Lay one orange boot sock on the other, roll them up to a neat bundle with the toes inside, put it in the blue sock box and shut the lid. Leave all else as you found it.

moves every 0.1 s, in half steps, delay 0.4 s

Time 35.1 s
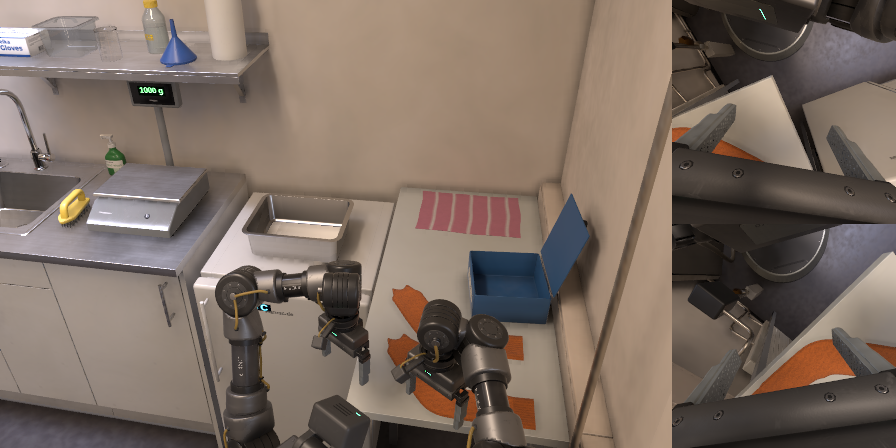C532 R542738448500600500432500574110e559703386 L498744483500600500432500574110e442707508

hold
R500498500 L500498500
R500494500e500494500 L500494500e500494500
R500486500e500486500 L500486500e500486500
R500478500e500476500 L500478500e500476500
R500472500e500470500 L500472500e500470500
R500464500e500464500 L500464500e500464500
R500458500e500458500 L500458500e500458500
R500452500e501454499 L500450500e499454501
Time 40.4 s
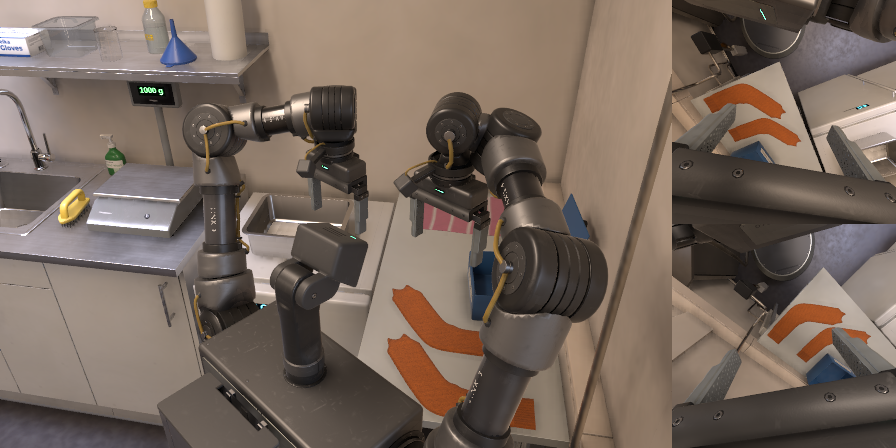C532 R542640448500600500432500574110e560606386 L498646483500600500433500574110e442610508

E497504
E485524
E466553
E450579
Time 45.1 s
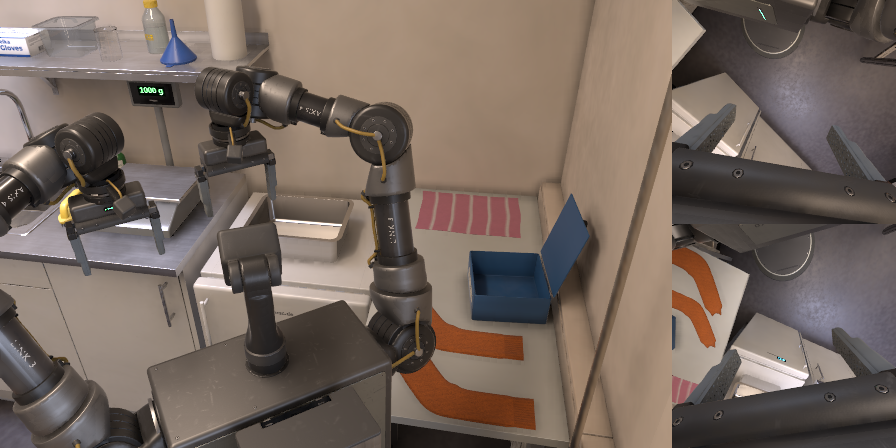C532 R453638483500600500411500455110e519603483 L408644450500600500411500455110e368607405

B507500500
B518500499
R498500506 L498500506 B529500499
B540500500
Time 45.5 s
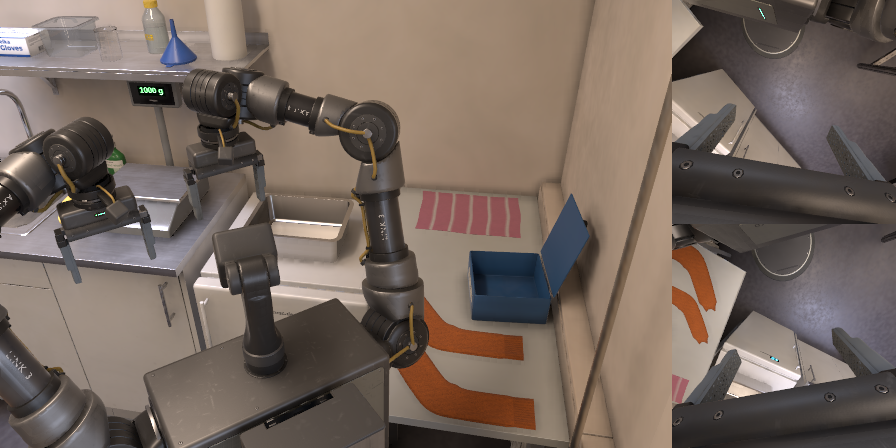C532 R449638482500600500413500450110e514603485 L406644447500600500413500450110e369607398

B549500500
B557500499
B562500499
B567500500
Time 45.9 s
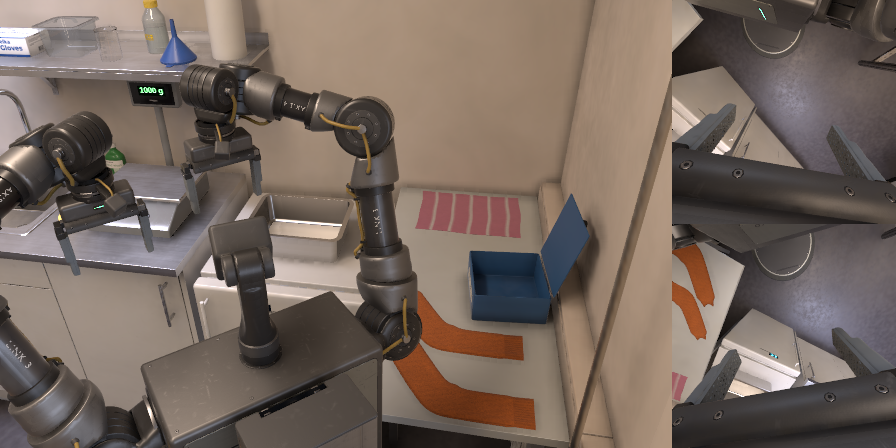C532 R446637489500600501413500450110e510603491 L402644454500600500413500450110e365607404

B568500500
B568500499
B567500499
B561500500
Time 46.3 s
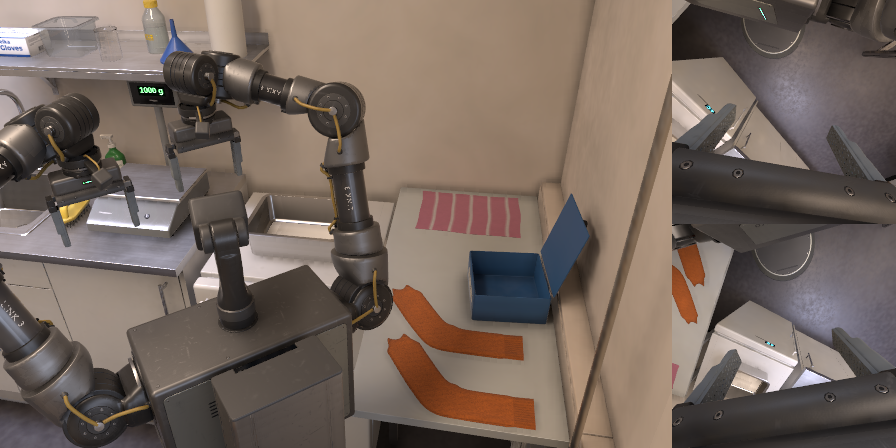C532 R433638511500600500413500450110e499603512 L390644476500600500413500451110e354607425

B556500500
B548500500
B538500500
B529500500
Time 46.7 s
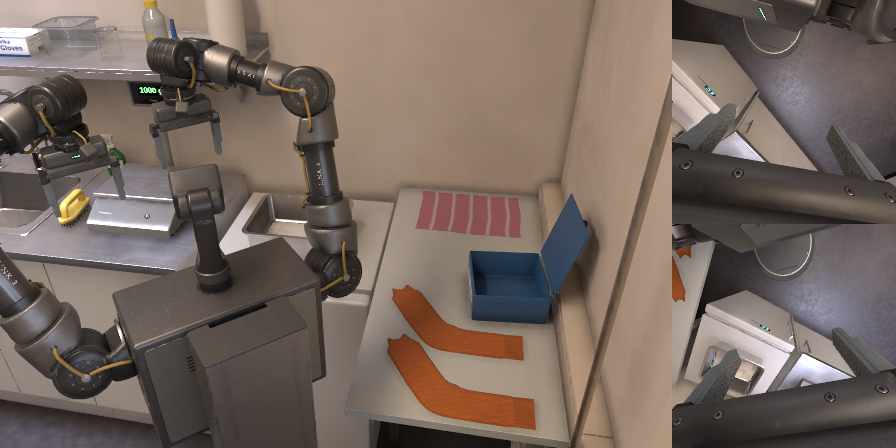C532 R417638540500600500413500451110e482603542 L374644504500600500413500451110e337607455

B517500500
B506500499
B501500496
B499500490
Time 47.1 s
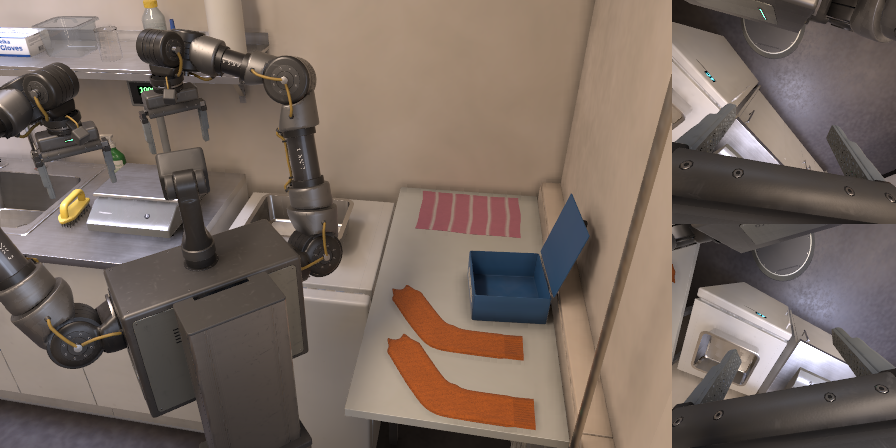C532 R409638554500600500413500451110e475603555 L366644518500600500413500451110e329607468

B499500482
B500500475
B500500469
B500500464
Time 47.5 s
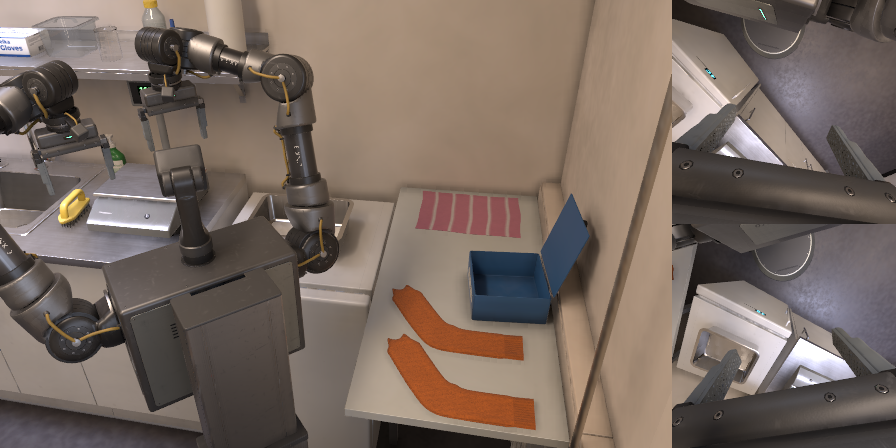C532 R409638555500600500412500452110e474603558 L365644520500600500412500452110e327607473

B500500458
B500500451
R502500500 B500500445
L502500502 B500500441
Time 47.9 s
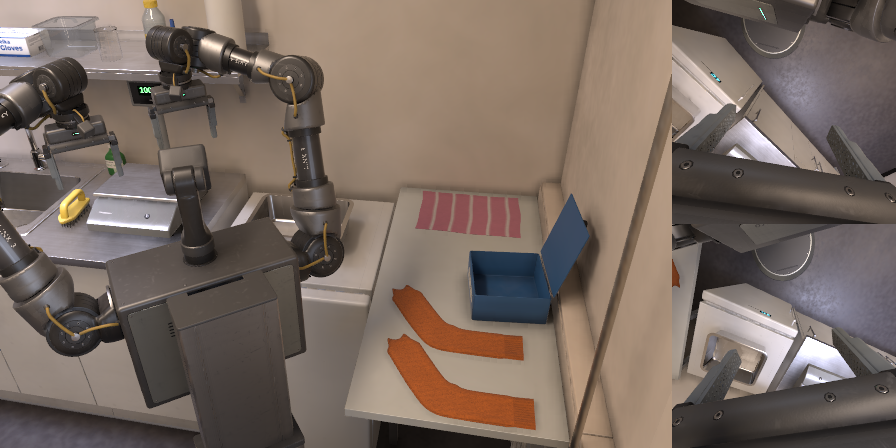C532 R414638557500600500409500458110e478603555 L368644526500600500409500458110e327607479

R502500502 B500500436
R502500500 B500500432
B500500428
B500500424
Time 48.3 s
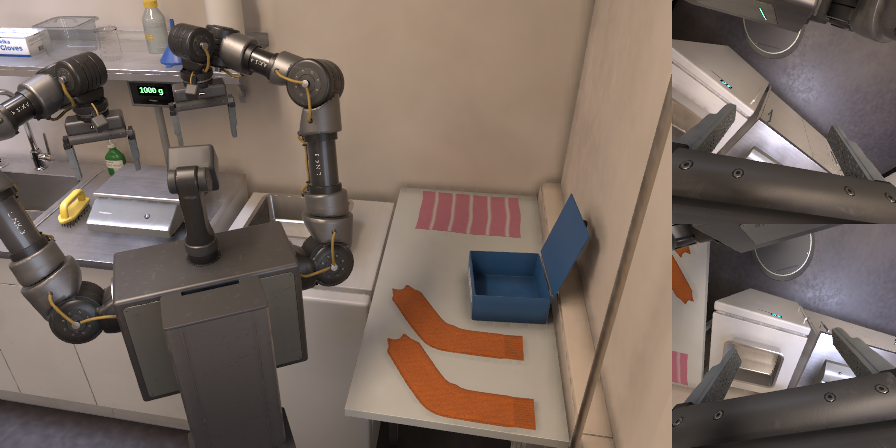C532 R428638559500600500403500474110e491603546 L377644536500600500403500474110e329607499

L502500500 B500500421
B500500418
R502500500 B500500416
B500500415
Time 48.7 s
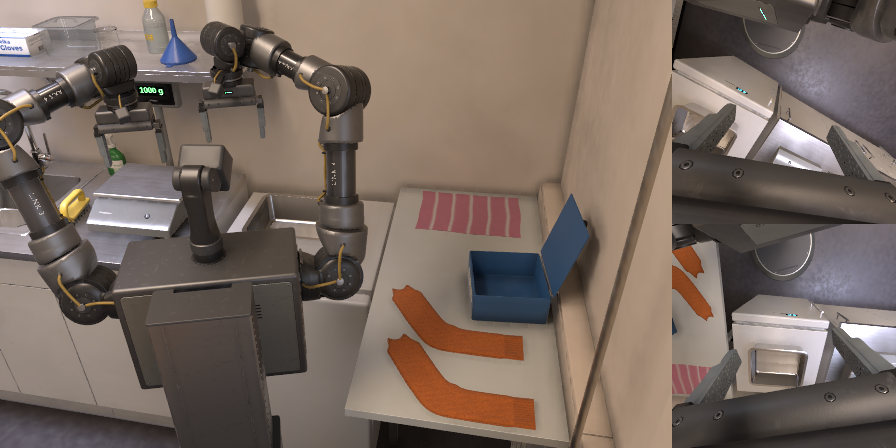C532 R443638559500600500400500492110e501603536 L388644545500600500400500492110e333607515

B500500414
B500500413
B500500412
B500500413
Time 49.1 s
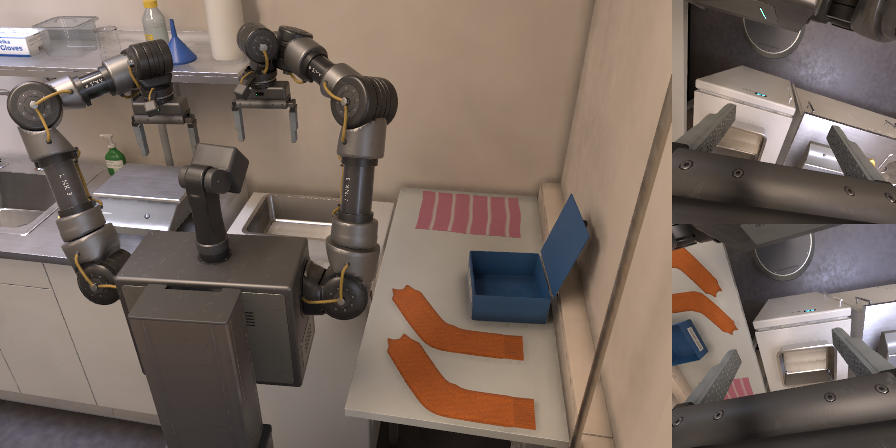C532 R461638554500600500401500517110e512603518 L405644554500600500401500517110e344607538

B500500413
B500500415
B500500417
B500500421
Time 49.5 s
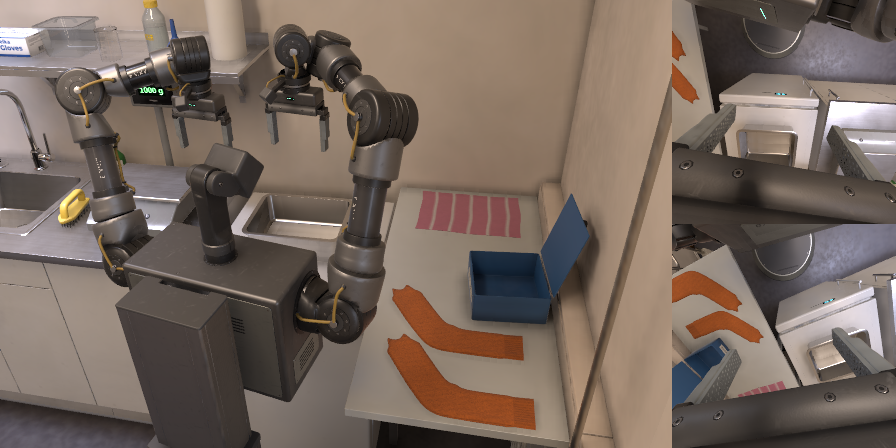C532 R479638544500600500409500541110e519603497 L425644559500600500409500541110e361607558

B500500423
B500500426
B500500430
B500500436
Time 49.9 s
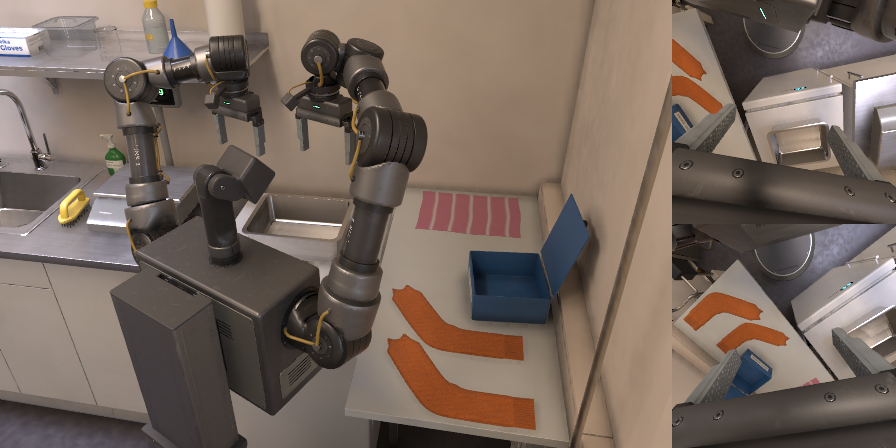C532 R494638531500600500422500562110e521603475 L445644558500600500422500562110e383607574

B500500439
B500500444
B500500450
B500500456
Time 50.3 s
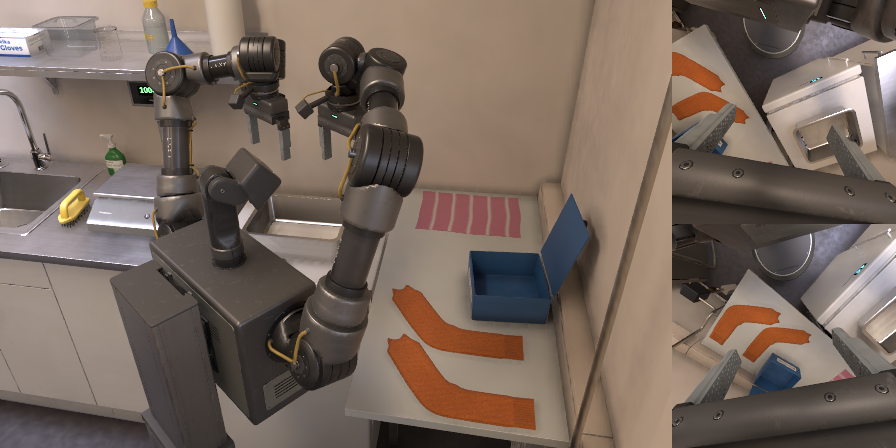C532 R503638517500600500437500577110e517603456 L461644554500600500437500578110e405607582

R499500502 L497500501 B500500462
B500500468
B500500475
R498500501 B500500481
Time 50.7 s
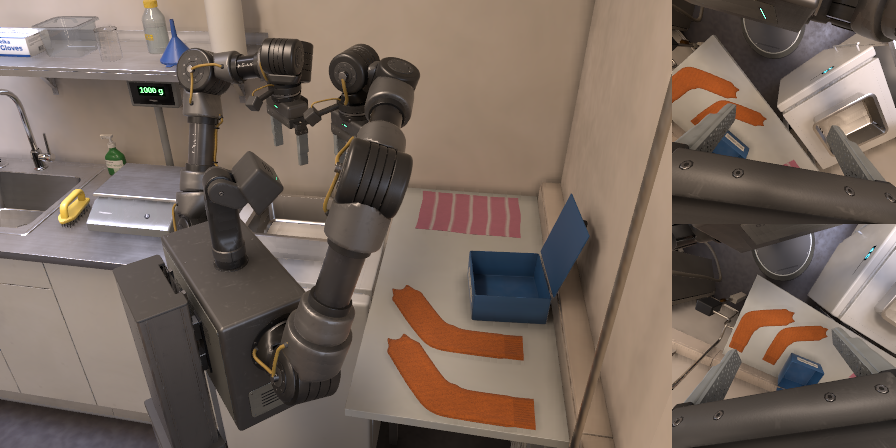C532 R508638505500600500450500587110e512603442 L473644548500600500450500587110e422607586

B500500488
B500500494
hold
hold
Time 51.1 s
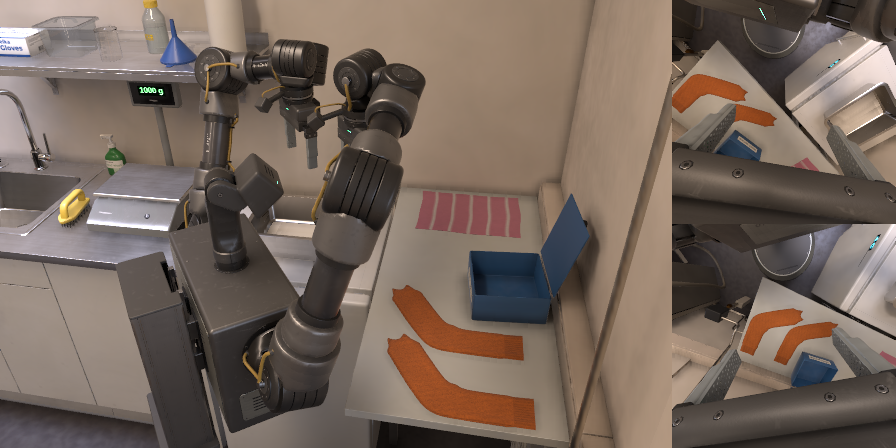C532 R510638498500600500458500591110e508603434 L479644545500600500458500591110e434607586

hold
hold
R500502502501504504500
R497504505500508510500
R496508509500514518500e519506496
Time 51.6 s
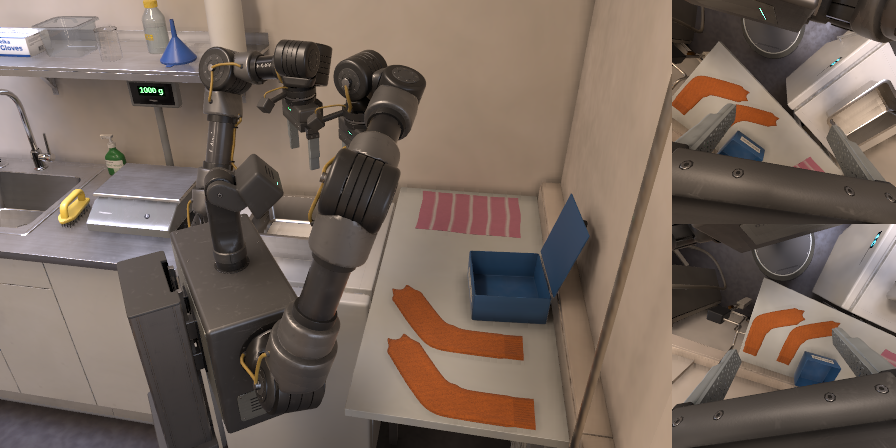C532 R510638497500600500459500591110e507603433 L479644544500600500460500591110e435607586

R497510514501518525500e524510495
R500512518501524531500e530512492
R503514525503530535500e539516492
R507514534504536538500e545520491
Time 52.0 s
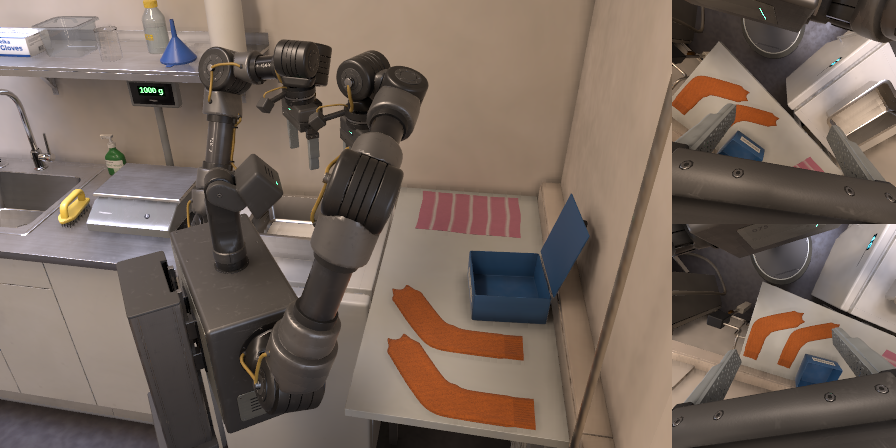C532 R510639498494600500464498593110e509604433 L479644544500600500459500591110e435607586

R515516542505542542500e549524492
R528518549505546544500e554526487
R543524556505552544500e554530485
R561532560505558542500e557536484
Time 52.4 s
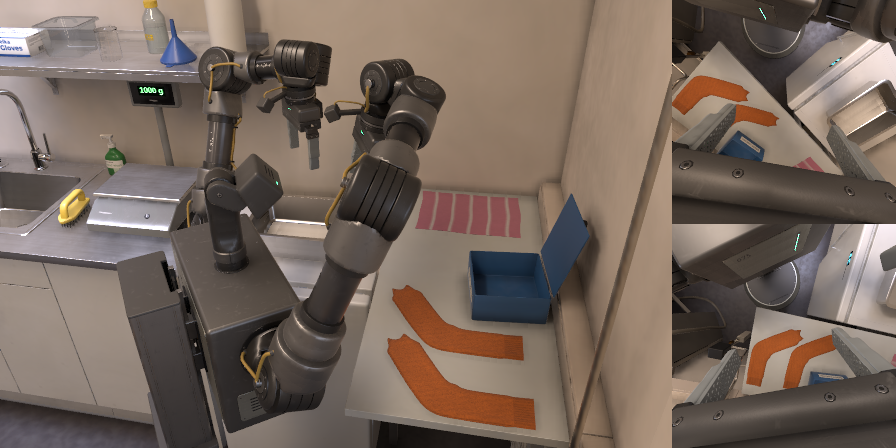C532 R510641502475597503481492598110e514606432 L479644544500600500459500591110e435607586

R579542562504566540500e557540484
R598556558503570535500e557542482
R614574551499572531500e558546480
R627592536495574523500e556548477
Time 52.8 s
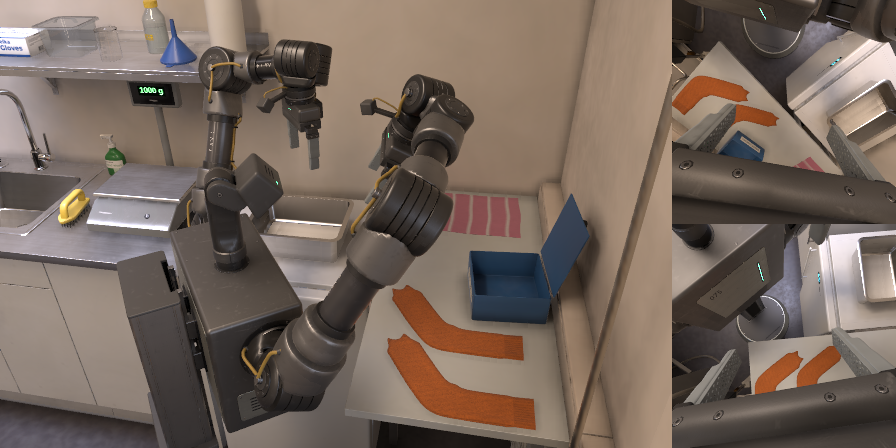C532 R516645512452586518516488598110e524611430 L479644544500600500459500591110e435607586

R637608518488574518500e554550477
R642626494481574512500e552552478
R639642471474572507500e550554478
R632652447469568501500e546554477
